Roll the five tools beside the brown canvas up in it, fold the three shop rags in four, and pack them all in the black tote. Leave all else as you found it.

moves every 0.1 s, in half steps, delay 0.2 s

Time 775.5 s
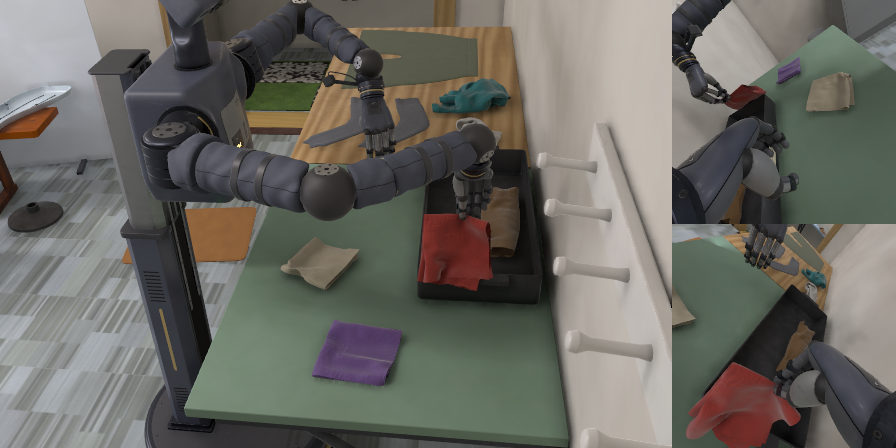C533 R557706572498599489515511598000t515540625i522552626m504551626r487547622l472549609e492652511 L512709647500600500489500599040t515480624i521426625m504426626r487425622l472423609e468648735

R508552551496500499500
R508556549496500499500
R507560546496500501500
R507562546496500501500
R507560546496500499500
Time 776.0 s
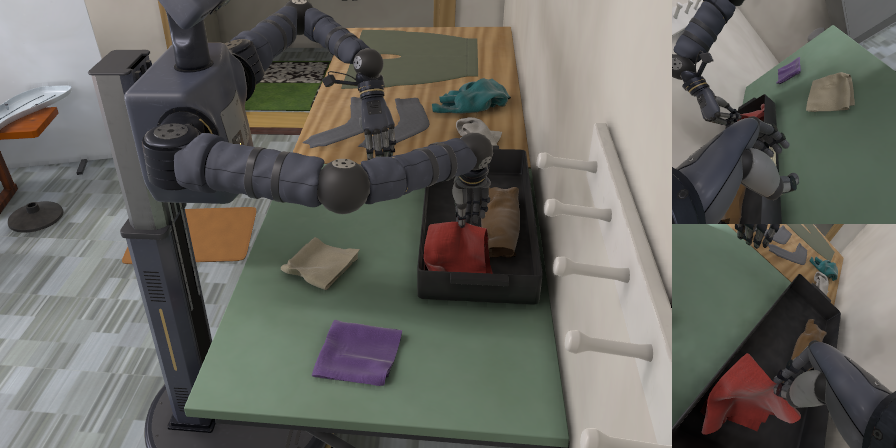C533 R559719585498599484514516598000t515540625i522552626m504551626r487547622l472549609e496656521 L512709646500600500489500599040t515480624i521426625m504426626r487425622l472423609e468648735

R505556542
R505550536e502522541
R503540525
R502530519
R502516511
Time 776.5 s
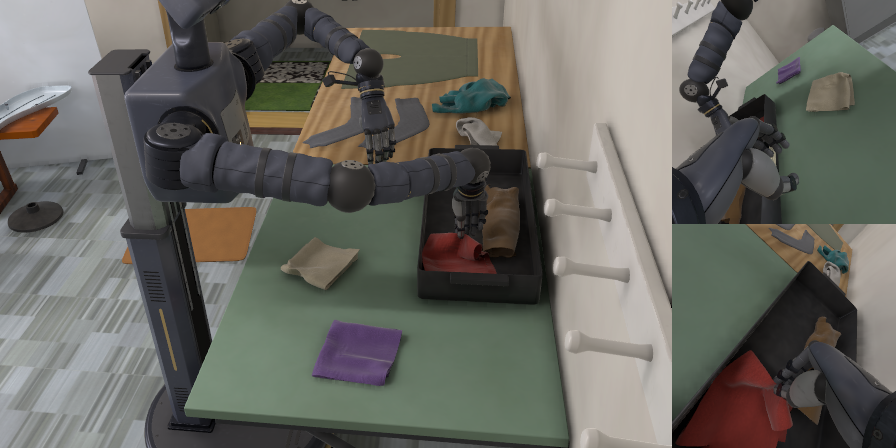C533 R561734596497598482514518597000t515540625i522552626m504551626r487547622l472549609e499665535 L512709647500600500489500599040t515480624i521426625m504426626r487425622l472423609e468648735

hold
R500500500
hold
hold
R500508508494496501500
R503516515487494501500
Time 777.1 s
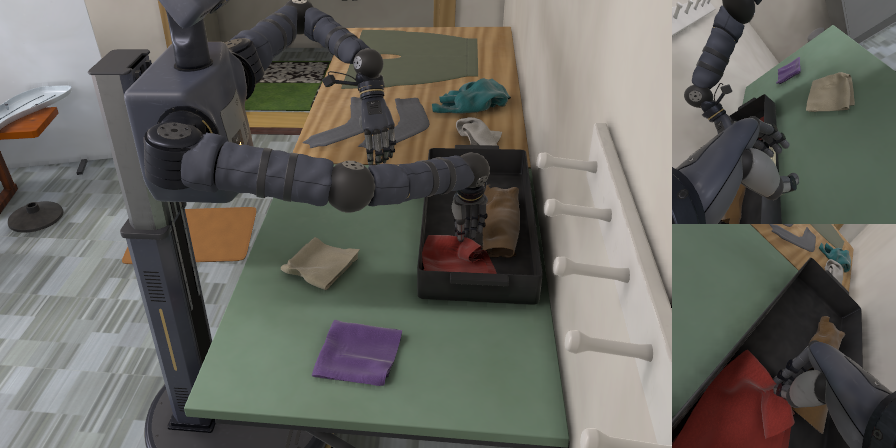C533 R561737598498598482514518597000t515540625i522552626m504551626r487547622l472549609e499667539 L512709647500600500489500599040t515480624i521426625m504426626r487425622l472423609e468648735

R502522521483492503500e499514565
R502522519481492502500
R502522519485492501500
R503518515488494499500
R500510508
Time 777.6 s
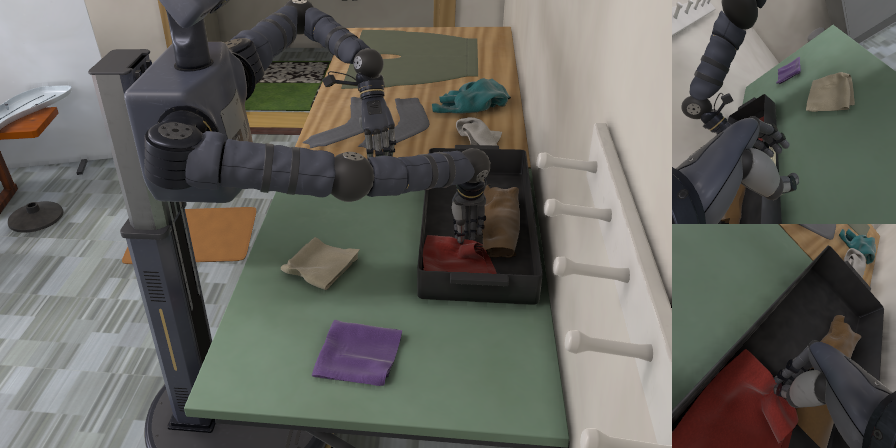C533 R562743602497595469507531595000t515540625i522552626m504551626r487547622l472549609e498670556 L512709647500600500489500599040t515480624i521426625m504426626r487425622l472423609e468648735

hold
R500502498500500500500
hold
hold
hold
